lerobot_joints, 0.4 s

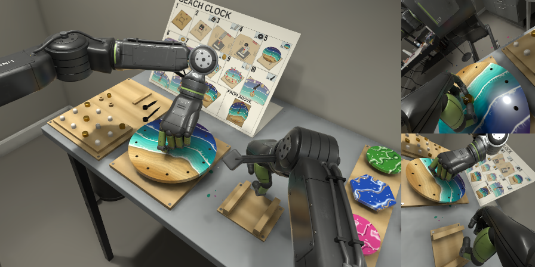R joints 98 41 -95 86 107 -55 -19, 553 -126 79, 0 0 -100, 50 86 0, 10, tips 17 29 106, 17 65 107, 6 43 74, -10 40 66, -22 39 60. L joints 90 16 -91 54 124 -105 -113, 495 89 36, 0 -1 -100, 91 41 0, 11, tips 19 -28 106, 18 -64 108, 7 -45 62, -10 -42 56, -22 -42 51. Torso joints 336. Base. Camera 204 -349 571, 48 56 -68, 79 -61 6
{"right_j1.pos": 98.2, "right_j2.pos": 41.5, "right_j3.pos": -95.3, "right_j4.pos": 86.3, "right_j5.pos": 107.2, "right_j6.pos": -54.9, "right_j7.pos": -18.6, "right_grip.pos": 11, "right_thumb_x.pos": 17.4, "right_thumb_y.pos": 29.0, "right_thumb_z.pos": 106.1, "right_index_x.pos": 17.5, "right_index_y.pos": 65.4, "right_index_z.pos": 107.3, "right_middle_x.pos": 6.1, "right_middle_y.pos": 43.4, "right_middle_z.pos": 74.2, "right_ring_x.pos": -10.1, "right_ring_y.pos": 39.7, "right_ring_z.pos": 65.8, "right_little_x.pos": -21.5, "right_little_y.pos": 39.4, "right_little_z.pos": 59.5, "left_j1.pos": 90.1, "left_j2.pos": 15.5, "left_j3.pos": -91.0, "left_j4.pos": 53.6, "left_j5.pos": 124.3, "left_j6.pos": -105.3, "left_j7.pos": -113.3, "left_grip.pos": 11, "left_thumb_x.pos": 18.5, "left_thumb_y.pos": -28.4, "left_thumb_z.pos": 106.5, "left_index_x.pos": 18.3, "left_index_y.pos": -64.1, "left_index_z.pos": 108.0, "left_middle_x.pos": 6.7, "left_middle_y.pos": -44.7, "left_middle_z.pos": 62.4, "left_ring_x.pos": -10.1, "left_ring_y.pos": -41.9, "left_ring_z.pos": 56.1, "left_little_x.pos": -22.0, "left_little_y.pos": -42.1, "left_little_z.pos": 50.9, "t1.pos": 336.4, "forward.pos": 0.0, "left.pos": 0.0, "turn_left.pos": 0.0}

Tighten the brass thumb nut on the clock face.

{"right_j1.pos": 98.4, "right_j2.pos": 41.5, "right_j3.pos": -95.8, "right_j4.pos": 86.4, "right_j5.pos": 107.4, "right_j6.pos": -54.5, "right_j7.pos": -18.7, "right_grip.pos": 11, "right_thumb_x.pos": 17.6, "right_thumb_y.pos": 28.1, "right_thumb_z.pos": 106.0, "right_index_x.pos": 17.0, "right_index_y.pos": 65.4, "right_index_z.pos": 107.2, "right_middle_x.pos": 6.0, "right_middle_y.pos": 42.8, "right_middle_z.pos": 74.5, "right_ring_x.pos": -10.1, "right_ring_y.pos": 39.8, "right_ring_z.pos": 65.3, "right_little_x.pos": -21.2, "right_little_y.pos": 39.2, "right_little_z.pos": 59.8, "left_j1.pos": 98.0, "left_j2.pos": 3.3, "left_j3.pos": -110.5, "left_j4.pos": 49.3, "left_j5.pos": 122.3, "left_j6.pos": -114.9, "left_j7.pos": -158.3, "left_grip.pos": 0, "left_thumb_x.pos": 16.9, "left_thumb_y.pos": -33.1, "left_thumb_z.pos": 103.7, "left_index_x.pos": 19.6, "left_index_y.pos": -54.5, "left_index_z.pos": 103.9, "left_middle_x.pos": 6.7, "left_middle_y.pos": -44.7, "left_middle_z.pos": 62.3, "left_ring_x.pos": -10.5, "left_ring_y.pos": -41.4, "left_ring_z.pos": 56.7, "left_little_x.pos": -21.6, "left_little_y.pos": -42.1, "left_little_z.pos": 50.7, "t1.pos": 337.1, "forward.pos": 0.0, "left.pos": 0.0, "turn_left.pos": 0.0}
